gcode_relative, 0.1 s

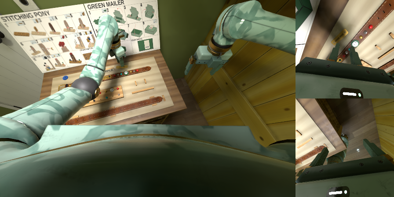R 409 -240 1028, -1 0 -100, 0 -100 0, 110. L 563 173 925, -2 1 -100, -78 -63 1, 32. Base. Camera 109 0 1399, 40 0 -92, 0 -100 0

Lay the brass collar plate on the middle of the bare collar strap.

T2 G91 G1 X5.2 Y2.0 Z-3.8 A0.1 B-0.1 C-8.0 S32.2
